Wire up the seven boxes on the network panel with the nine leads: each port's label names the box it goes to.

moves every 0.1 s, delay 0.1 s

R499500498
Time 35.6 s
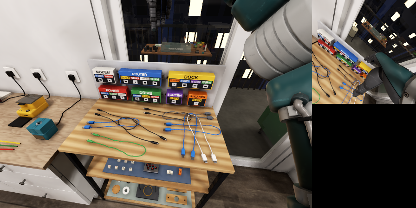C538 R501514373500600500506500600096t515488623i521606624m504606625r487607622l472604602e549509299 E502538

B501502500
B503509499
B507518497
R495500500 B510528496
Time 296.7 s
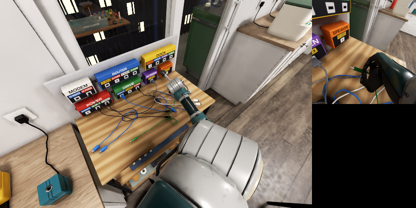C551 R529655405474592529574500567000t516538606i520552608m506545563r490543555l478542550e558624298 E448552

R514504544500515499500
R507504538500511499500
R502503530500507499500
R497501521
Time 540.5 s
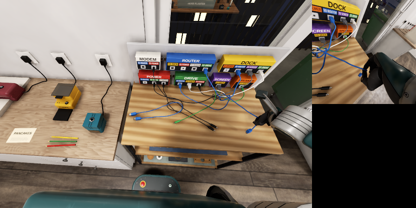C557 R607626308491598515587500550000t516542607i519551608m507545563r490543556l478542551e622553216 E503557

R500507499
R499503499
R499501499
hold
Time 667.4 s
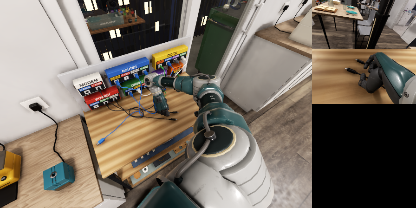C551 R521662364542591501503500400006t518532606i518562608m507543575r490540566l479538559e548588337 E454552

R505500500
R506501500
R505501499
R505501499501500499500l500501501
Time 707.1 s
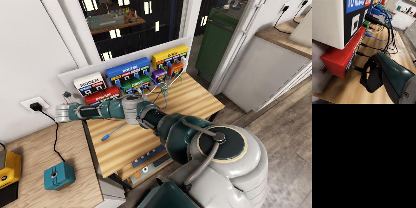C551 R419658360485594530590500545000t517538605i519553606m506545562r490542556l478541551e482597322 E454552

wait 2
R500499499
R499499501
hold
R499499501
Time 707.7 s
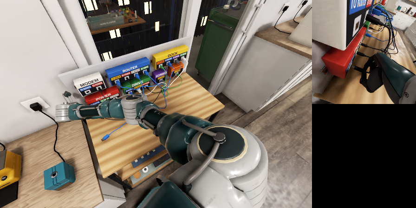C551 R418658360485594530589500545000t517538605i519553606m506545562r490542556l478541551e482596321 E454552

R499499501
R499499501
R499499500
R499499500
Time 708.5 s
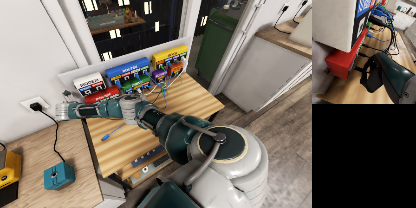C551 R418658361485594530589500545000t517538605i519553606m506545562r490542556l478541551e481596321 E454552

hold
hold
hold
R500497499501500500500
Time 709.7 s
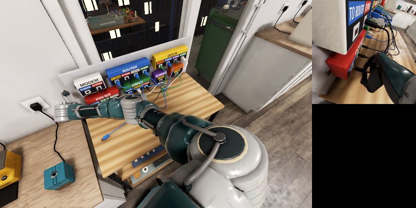C551 R417656362483592534590500544000t515538605i519554607m506545562r490542556l478541551e481596322 E454552

hold
hold
R499497500
R500498498
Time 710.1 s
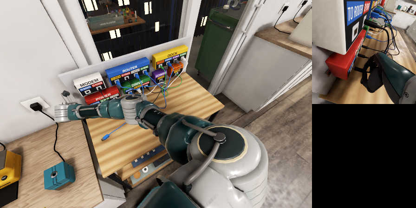C551 R417656362483592535590500544000t515538605i519554607m506545562r490542556l478541551e481596322 E454552

R501499498
R501500499
R500500500
R499499501
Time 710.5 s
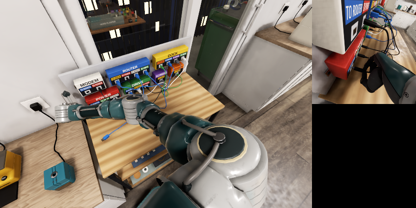C551 R418656361483592535590500544000t516538605i519554607m506545562r490542556l478541551e483597322 E454552

R498498502
R498498503
hold
hold
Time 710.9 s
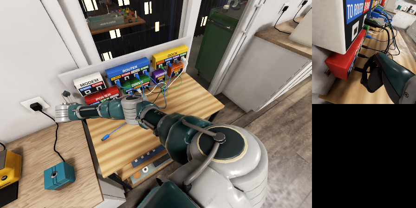C551 R417657362483592535590500544000t515538605i519554607m506545562r490542556l478541551e482597322 E454552

hold
R499498499
R501498498
R501500498
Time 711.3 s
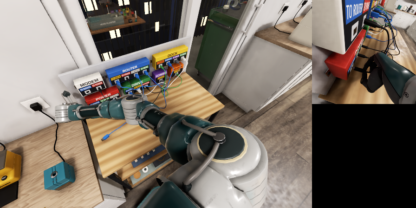C551 R418656361482592536590500544000t516538605i519554607m506545562r490542556l478541551e482597322 E454552

R501501499
R500500499
R500500501
R499499502
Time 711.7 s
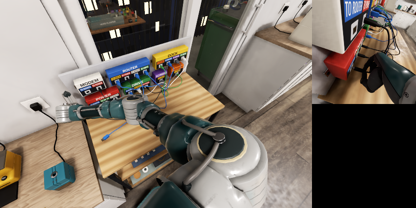C551 R418657362483592535590500544000t516538605i519553607m506545562r490542556l478541551e483597322 E454552

R498499502
hold
R498498501
hold
hold
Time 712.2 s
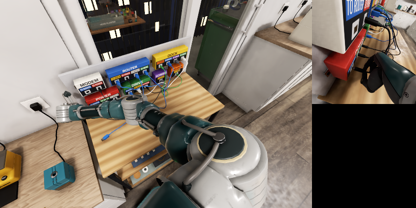C551 R417657362483592535590500544000t515538605i519554607m506545562r490542556l478541551e482597322 E454552

hold
hold
hold
hold
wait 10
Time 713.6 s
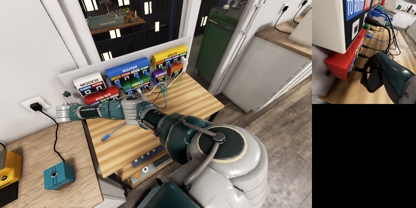C551 R417657362483592535590500544000t515538605i519554607m506545562r490542556l478541551e482597322 E454552

hold
hold
hold
hold
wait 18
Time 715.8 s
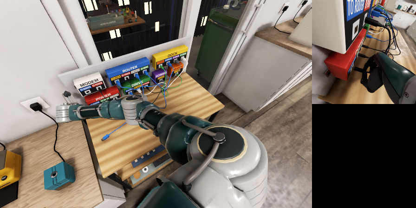C551 R417657362483592535590500544000t515538605i519554607m506545562r490542556l478541551e482597321 E454552

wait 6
R498496501
R497495501
R496494500
R496494501
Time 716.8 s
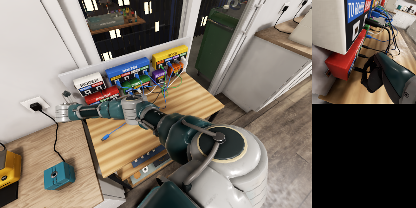C551 R417657362483592535590500544000t515539605i519554607m506545562r490542556l478541551e481597322 E454552

R496495501
hold
hold
R497497502
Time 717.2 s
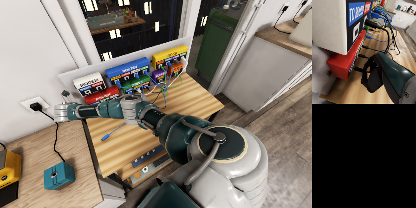C551 R417656362483592535590500544000t515539604i519554608m506545562r490542556l478541551e481596322 E454552

hold
hold
hold
hold
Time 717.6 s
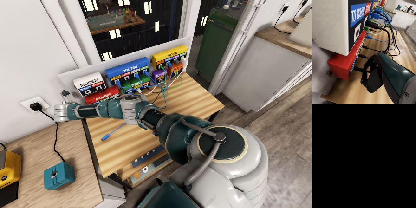C551 R416656362483592535590500544000t515539604i519554608m506545562r490542556l478541551e481596321 E454552

R497498503502502501500
R495498505503504502500t505517490i504482487
R494498506503503502500t505518490i504481486
R493498507
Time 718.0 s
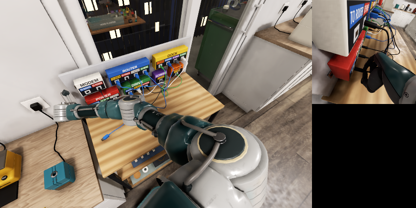C551 R416656363483591538591500541000t514540604i519555608m506545562r490542556l478541551e479596321 E454552

R493498509502499501500
R494497507
R494496507502498501500
hold
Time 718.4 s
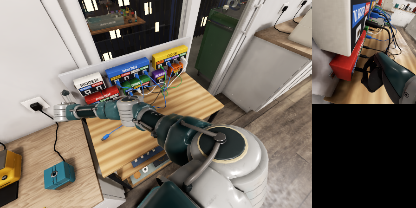C551 R415656365482590540591500541000t514540604i519555608m506545562r490542556l478541551e478596320 E454552

hold
R496496504t506515492i504482488r500501499
R498496501t506513493i504483489
R500496498t505512494i503485490
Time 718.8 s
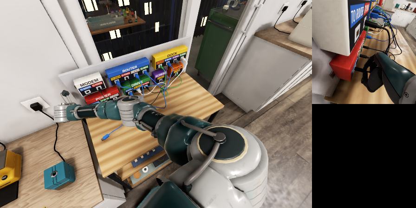C551 R415656364482590540591500542000t514540604i519555608m506545562r490543556l478541551e479596320 E454552

R501496496t505511494i503486491
Rt504511494
R500497496t504510495i503487492
hold
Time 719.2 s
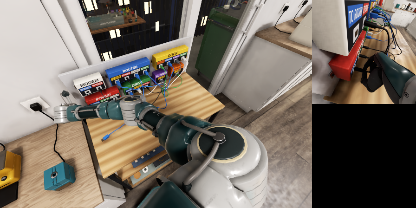C551 R416656362482590540591500542000t516539605i519555609m506545562r490543556l478541551e481597320 E454552

Ri503487492
hold
hold
R501499498
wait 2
R500499498
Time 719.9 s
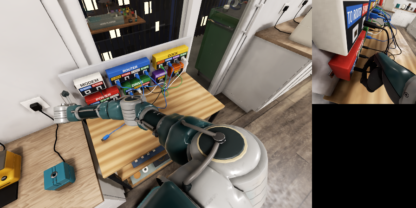C551 R416656362482590540591500542000t516539605i519554609m506545562r490543556l478541551e481597320 E454552

Rt503509495i503489493m500500501r500500501
R500498497t502504497i501495495m500500502r500500503l500500502
R500497497t502495502i500504498m500499505r500496505l500499503
Rt501492502i499509499m500498510r500497508l501498507
Rt501491502i499509500l500499504
Rt500495500r500500504
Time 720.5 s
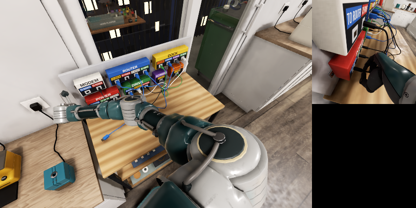C551 R416655362481590540591500542004t518533607i518561607m506543570r490540563l479540556e481597320 E454552

R501500499i500501500m500500502r500500502l500500502
Rt500500499
Rm500500501
hold
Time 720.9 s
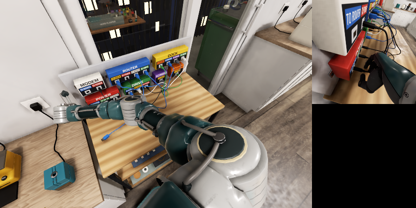C551 R416655362481590540591500542009t518530606i518564608m506543574r490540566l478540559e481597321 E454552

R500498499l500499501
hold
R501495497
R504489492
R507483486l501500500
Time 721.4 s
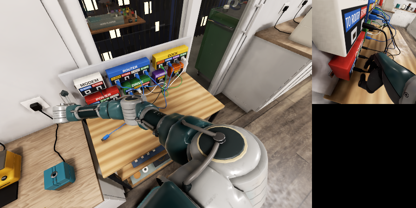C551 R417653361481590540591500542009t518530606i518564608m506543574r490540566l478539560e483597321 E454552

R511478477500498500500
R513477473500494500500
R512484478501488500500
R509492485501484500500e521498514
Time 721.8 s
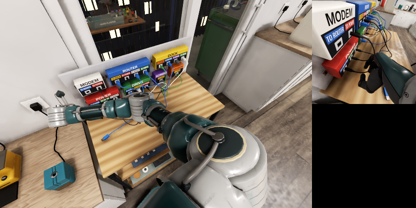C551 R421644351477589539586500551009t518530606i518564608m506543574r490540566l479539560e491598326 E454552

R507496489501482500500e521495514
R506496490500481500500
R506497490500481500500
R507497490501481500500
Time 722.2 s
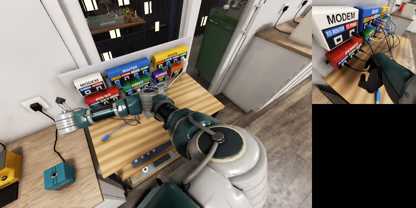C551 R423643347467589531569500573009t518530606i518564608m506543574r490540566l479539560e501596332 E454552

R507498490501481500500
R507499490500482501500
R507499490500482501500e523492511
R507500490500481500500
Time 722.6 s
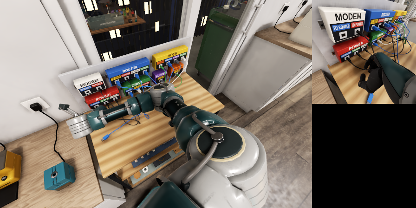C551 R426643342459589522546500589009t518530606i518564608m506543574r490540566l479539560e511594336 E454552

R507501490500481500500
R507502491500482501500
R507502491500482501500
R507503491500481501500
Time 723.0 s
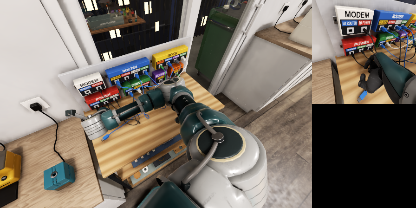C551 R428643339455588511523500597009t518530606i518564608m506543574r490540566l479539560e519592338 E454552

R507504492500481501500e525489506
R507505493500482501500e524488505
R507506493500482501500e524489504
R506508494500481501500
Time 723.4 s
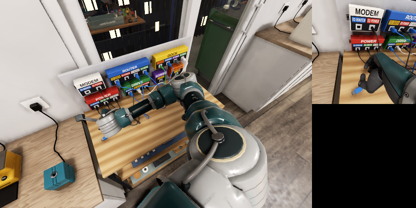C551 R431646335453588496491500600009t518530606i518564608m506543574r490540566l479539560e532587341 E454552

R506508495500481500500
R506509495500481500500
R504509496500482501500
R504509498500482501500
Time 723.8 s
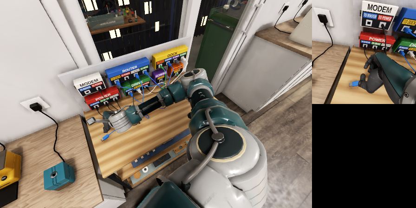C551 R434650333455588483463499593009t518530606i518564608m506543574r490540566l479539560e540584341 E454552

R504510498499481501500
R503510499499481501500
R502511499500482500500e502489503
R501510499500484500500e498489504
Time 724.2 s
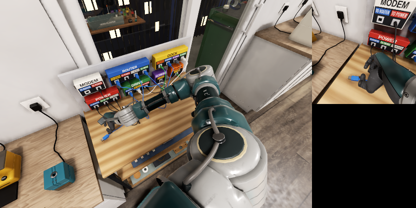C551 R435655332461587470439500579009t518530606i518564608m506543574r490540566l479539560e543580342 E454552

R501509500499486501500e497490504
R501508500499489501500e496493503
R501507501500492500500
R501507500501494500500
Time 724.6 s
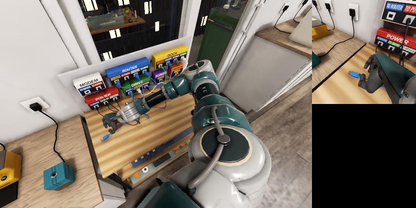C551 R436659332467587463426500567009t518530606i518564608m506543574r490540566l479539560e541577343 E454552

R500506499500496500500
R500505499
hold
R500501499
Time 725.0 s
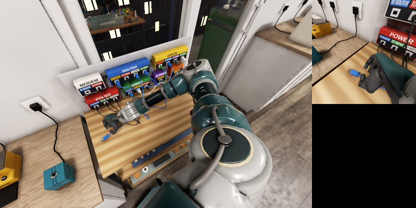C551 R436661332468587462424500565009t518530606i518564608m506543574r490540566l479539560e540577343 E454552

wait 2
Rt500501500i500498500
R500501498t500502499i500498499
R499502496500501500500t500501500i500499500
R498502496500502500500t500502499i500498499
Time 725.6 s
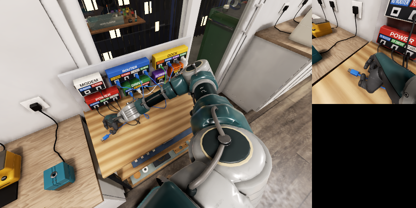C551 R436662332468587462424500565007t518531606i518562607m506543574r490540566l479539560e540578343 E454552

R498502496t500505498i501494498m500500498r500501498l500501498
R499503496501502500500t500500501i500499500m500501500r500501500l500501500
R499504496i500502501r500500501l500500501
R499504496500502500500
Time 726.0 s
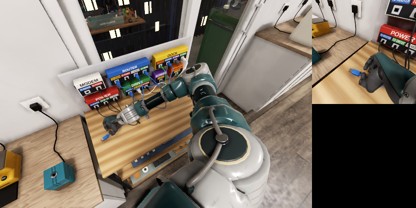C551 R435663331467587463426500567003t518534606i518560607m507544573r490541565l479540559e540580342 E454552

R499503497500502500500m500500501
R499503497500502500500
R499504497500502500500
R499504497500502500500
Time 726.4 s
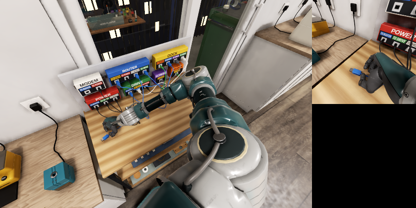C551 R435665330466587464428500569006t518532607i518562608m507544574r490540566l479539560e540583341 E454552

R500504498
R500505498500501500500
R500505499
R500504499500501501500
